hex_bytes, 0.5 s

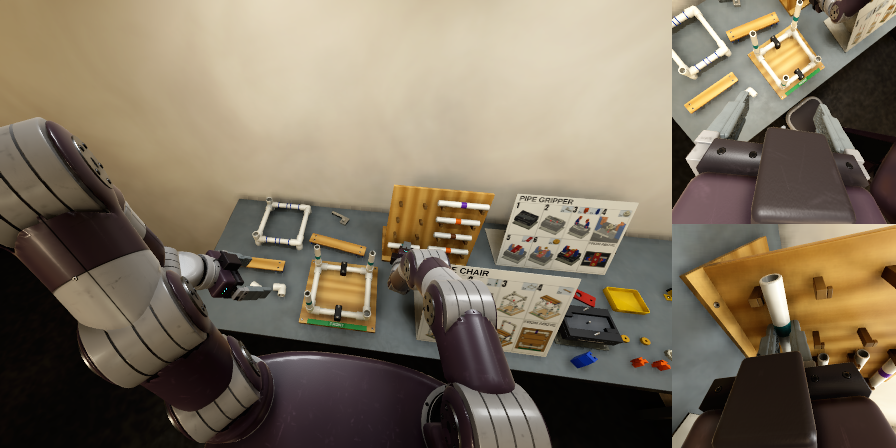R 273 887 594, 32 40 86, 5 -91 40, 20. L -198 598 316, 49 79 35, 59 -1 -81, 94. Base. Camera 986, 0 78 63, 100 0 0

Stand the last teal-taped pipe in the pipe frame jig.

B1FA5440879DA7A976FFF800800800800800800000800800800
